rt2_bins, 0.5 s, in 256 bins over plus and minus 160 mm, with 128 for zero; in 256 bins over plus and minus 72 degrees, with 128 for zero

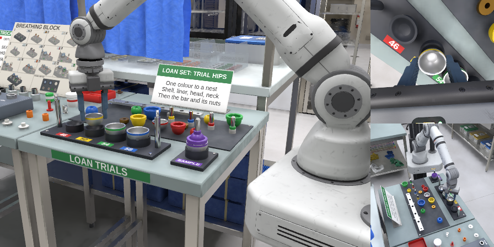R 653 152 62, 0 0 -100, -51 -86 0, 48. Camera -105 752 359, 57 -76 -32, -80 -60 2

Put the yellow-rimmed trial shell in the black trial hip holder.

0 127 128 116 128 128 128 155
